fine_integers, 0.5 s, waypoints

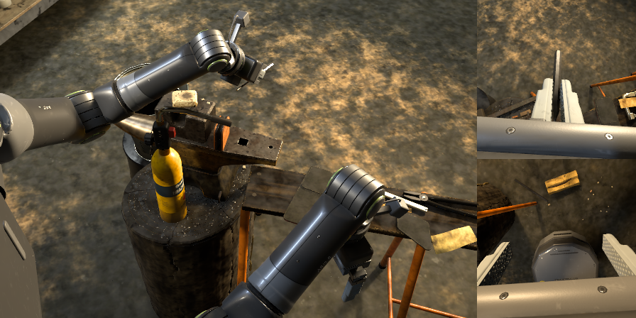R 600 18 349, 0 0 -100, 0 -100 0, 110. L 652 510 388, 64 35 -69, 51 -86 3, 9. Camera 285 -322 1127, 24 61 -76, 94 -35 1
59950,1834,34910,31396,-4,-38,11000,65192,50952,38754,-26343,-7363,-11450,891

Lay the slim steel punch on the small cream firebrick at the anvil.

59943,1846,34919,31405,2,-14,11000,51967,59443,38631,-26532,-5894,-11773,0
